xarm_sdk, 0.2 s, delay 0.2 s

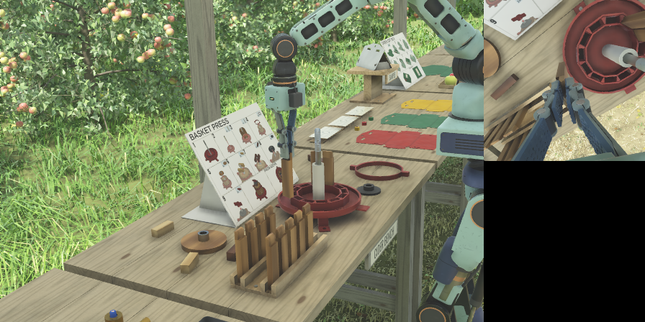R 443 395 1022, 0 1 -100, -35 -94 -1, 7. Base. Camera -280 1793 1509, 50 -81 -31, -86 -51 -6
arm.set_servo_cartesian([442.7, 394.7, 1021.7, -179.5, 0.2, -20.3])
arm.set_gripper_position(41)
base.move(0.0, 0.0, 0.0)

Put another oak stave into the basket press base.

arm.set_servo_cartesian([454.0, 327.1, 1026.4, -179.7, 0.0, -66.4])
arm.set_gripper_position(0)
base.move(0.0, 0.1, 0.0)
